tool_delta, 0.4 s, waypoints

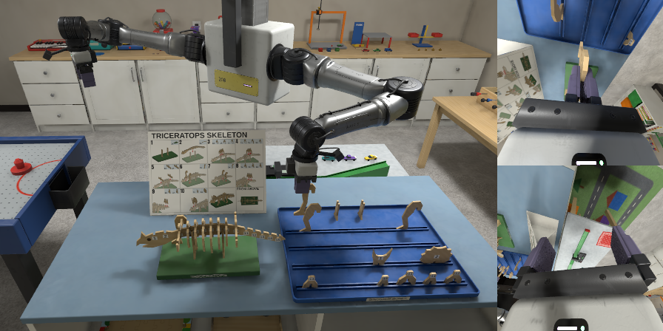R -580 394 1197, 0 100 0, -53 0 85, 94. L 154 573 788, 0 100 1, 5 1 -100, 6. Base. Camera 813, 0 53 84, 100 0 0

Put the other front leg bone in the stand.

R500500500 L345535461500500499494 B500500500
